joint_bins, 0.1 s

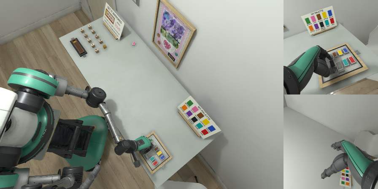R joints 60 -10 -6 127 -1 -89 101, 516 -100 558, 67 72 17, 74 -65 -13, 96, tips 15 -12 123, 21 106 124, 4 106 125, -13 107 122, -28 104 102. L joints 56 9 -55 79 5 -87 102, 628 17 47, 28 -27 -92, -69 -72 0, 15, tips 15 -26 124, 16 -67 125, 6 -45 65, -10 -42 58, -22 -42 52. Torso joints 269. Base. Camera 567 4 1004, -4 35 -94, 98 18 3

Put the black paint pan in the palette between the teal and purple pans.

128 128 128 128 128 128 128 255 128 128 128 128 128 128 128 128 128 128 128 128 128 128 128 129 124 127 120 127 132 129 1 128 128 128 128 128 128 128 128 128 128 128 128 128 128 128 128 128 128 128
